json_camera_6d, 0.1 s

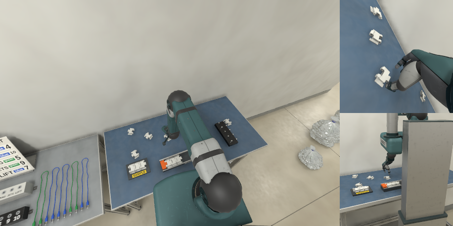R -18 171 1130, 18 51 84, -57 -65 51, 33, tips 15 14 125, 15 80 125, 7 43 74. Base. Camera 1924, 0 -61 -79
{"arm": {"position": [-0.018, 0.171, 1.130], "rotation": [-0.805, 0.568, -0.171, -0.566, -0.649, 0.509], "gripper": 0.033, "thumb": [0.015, 0.014, 0.125], "index": [0.015, 0.080, 0.125], "middle": [0.007, 0.043, 0.074]}, "base": [0.000, 0.000, 0.000]}

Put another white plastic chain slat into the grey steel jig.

{"arm": {"position": [-0.020, 0.177, 1.144], "rotation": [-0.801, 0.574, -0.172, -0.573, -0.649, 0.501], "gripper": 0.033, "thumb": [0.015, 0.013, 0.125], "index": [0.015, 0.081, 0.125], "middle": [0.007, 0.043, 0.074]}, "base": [0.000, 0.000, 0.000]}
